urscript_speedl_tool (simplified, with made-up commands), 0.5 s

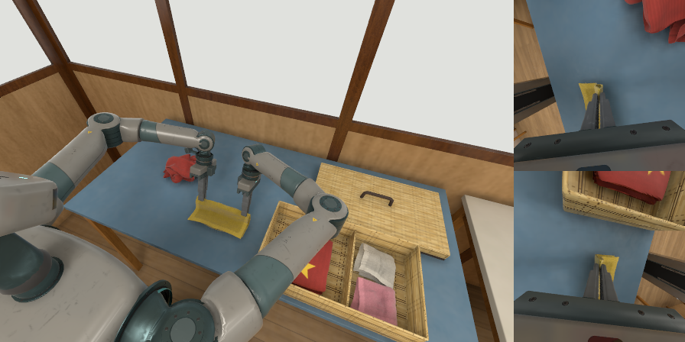R -43 808 538, -14 93 -34, -35 -37 -86, 4. L -231 808 614, -14 93 -35, 35 37 86, 4. Base. Camera 1658, 1 72 69, 100 -1 0

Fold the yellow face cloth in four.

right: speedl(in_tool([0.001, -0.076, 0.028, -0.11, 0.00, 0.00]), a=5)
right: rq_move(255)
left: speedl(in_tool([0.000, 0.077, 0.026, 0.10, -0.01, 0.00]), a=5)
left: rq_move(255)
set_base([0.000, 0.000, 0.000])
